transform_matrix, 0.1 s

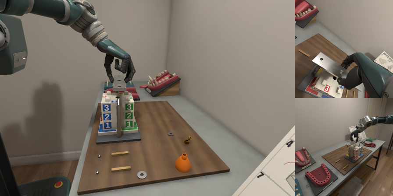R 476 -247 1027, 2 0 -100, 99 -16 2, 34, tips 15 21 124, 23 70 125, 6 70 125, -10 42 56, -22 42 51. Camera 378 -785 1151, 34 88 -34, 94 -35 5
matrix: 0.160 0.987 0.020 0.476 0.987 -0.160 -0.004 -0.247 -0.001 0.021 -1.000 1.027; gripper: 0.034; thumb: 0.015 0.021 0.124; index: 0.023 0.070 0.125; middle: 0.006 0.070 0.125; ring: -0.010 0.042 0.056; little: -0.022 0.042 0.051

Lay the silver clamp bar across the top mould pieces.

matrix: 0.150 0.989 0.013 0.468 0.989 -0.150 -0.001 -0.252 0.001 0.013 -1.000 1.015; gripper: 0.019; thumb: 0.018 0.052 0.115; index: 0.022 0.054 0.121; middle: 0.005 0.056 0.120; little: -0.021 0.041 0.051
